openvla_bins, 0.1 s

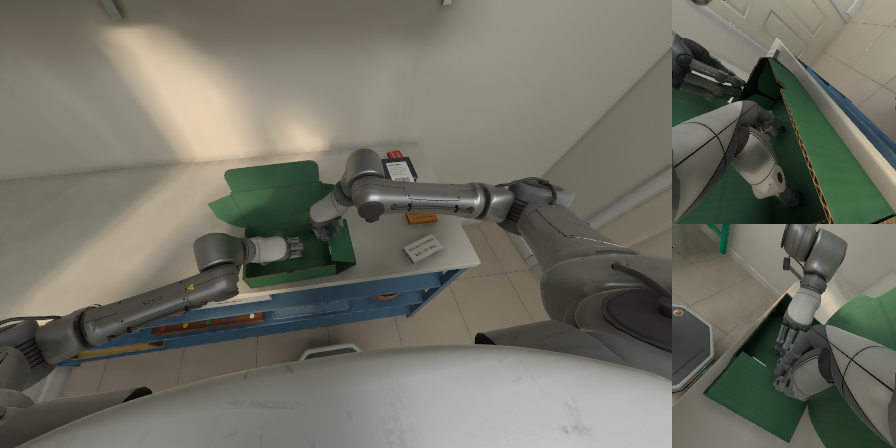R -17 28 666, 13 49 86, -98 22 2, 0, tips 17 43 134, 25 59 135, 7 55 135, -11 56 132. L -168 101 729, -4 23 97, -97 23 -9, 92, tips 10 4 133, 23 -104 135, 7 -104 135, -11 -105 131. Base. Head -8 56. Camera 1479, 0 -56 -83

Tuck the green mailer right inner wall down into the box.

129 128 128 128 128 128 1 128 128 128 128 128 128 128 128 128 128 128 128 128 128 128 128 128 128 220 128 128 128 128 128 128 128 128 128 128 128 128 128 128 128 128 128
